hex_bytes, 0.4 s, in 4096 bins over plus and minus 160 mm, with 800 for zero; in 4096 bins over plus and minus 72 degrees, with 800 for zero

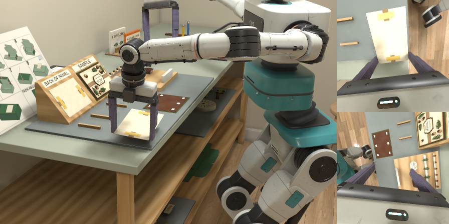R -23 412 1873, 4 97 -25, -79 18 58, 128. L -96 576 1331, -2 99 15, 96 7 -27, 110. Base. Camera 626, 1 36 93, 100 -2 0

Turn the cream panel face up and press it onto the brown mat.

B2464187C9D4A6D629000C6E80B65691FB127162BB800800800
